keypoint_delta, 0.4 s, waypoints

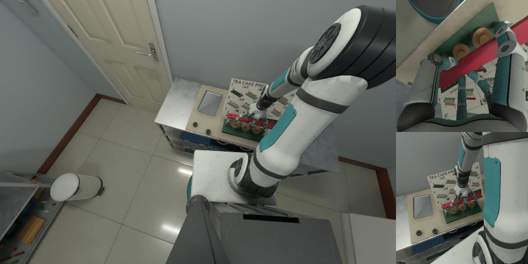R 337 734 408, 0 100 0, 29 0 96, 27, tips 0 -26 146, 89 -29 145, 12 16 146, -12 16 146, -89 -29 145. Base. Camera 920, 0 91 40, 100 0 0

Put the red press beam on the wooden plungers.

R498523503506500511497501484t500522489i500500500m503483493r497483493l499499499 B500500500
